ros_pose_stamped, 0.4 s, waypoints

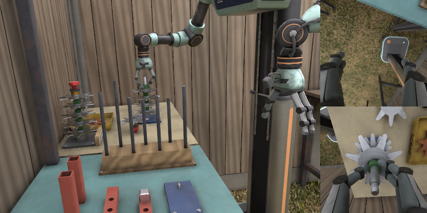R 369 -405 196, 0 0 -100, 96 -28 0, 17, tips 0 -18 145, 12 17 147, -12 15 146. L 203 363 188, 0 0 -100, 0 -100 0, 126, tips 0 75 145, 12 -74 147, -12 -74 147. Base. Camera 755 866 422, -33 -91 -25, -93 36 -5
right_pose: {position: {x: 0.3689, y: -0.4051, z: 0.1958}, orientation: {x: -0.799, y: -0.602, z: -0.001, w: 0.000}}
right_gripper: {position: 0.0172}
right_thumb: {thumb_x: 0.0000, thumb_y: -0.0179, thumb_z: 0.1447}
right_index: {index_x: 0.0115, index_y: 0.0175, index_z: 0.1468}
right_middle: {middle_x: -0.0115, middle_y: 0.0152, middle_z: 0.1462}
left_pose: {position: {x: 0.2031, y: 0.3627, z: 0.1877}, orientation: {x: 1.000, y: 0.001, z: -0.001, w: 0.002}}
left_gripper: {position: 0.1261}
left_thumb: {thumb_x: 0.0000, thumb_y: 0.0751, thumb_z: 0.1454}
left_index: {index_x: 0.0115, index_y: -0.0741, index_z: 0.1465}
left_middle: {middle_x: -0.0115, middle_y: -0.0741, middle_z: 0.1465}
base: {forward: 0.0000, left: 0.0000, turn_left: 0.000}

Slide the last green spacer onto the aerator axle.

right_pose: {position: {x: 0.3691, y: -0.4045, z: 0.2081}, orientation: {x: -0.799, y: -0.601, z: 0.000, w: 0.001}}
right_gripper: {position: 0.0319}
right_thumb: {thumb_x: 0.0000, thumb_y: -0.0278, thumb_z: 0.1449}
right_index: {index_x: 0.0115, index_y: 0.0272, index_z: 0.1460}
right_middle: {middle_x: -0.0115, middle_y: 0.0256, middle_z: 0.1463}
left_pose: {position: {x: 0.2030, y: 0.3623, z: 0.1878}, orientation: {x: 1.000, y: 0.001, z: -0.001, w: 0.002}}
base: {forward: 0.0000, left: -0.0001, turn_left: 0.000}
